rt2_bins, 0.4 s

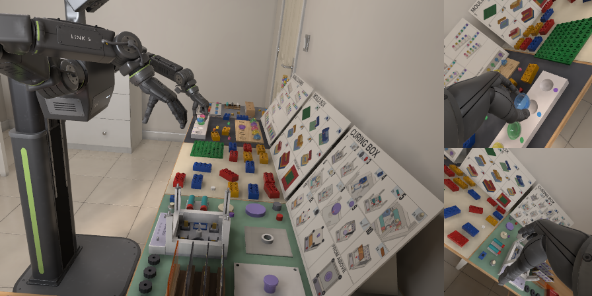R 397 -312 245, 0 0 -100, 100 0 0, 81, tips 13 -10 103, 18 89 104, 3 90 105, -11 90 102, -24 88 86. L 450 343 65, 0 0 -100, -95 32 0, 19, tips 13 -17 104, 13 -60 105, 5 -38 53, -8 -35 47, -18 -35 43. Base. Camera 545 -1159 515, 1 93 -36, 100 2 8

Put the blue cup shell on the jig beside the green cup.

0 128 128 128 128 128 128 0 128 128 128 128 128 128 128 128 128 128 128 128 128 128 128 129 129 116 128 126 128 243 128 128 128 128 128 128 128 128 128 128 128 128 128 128 128 128 128 128
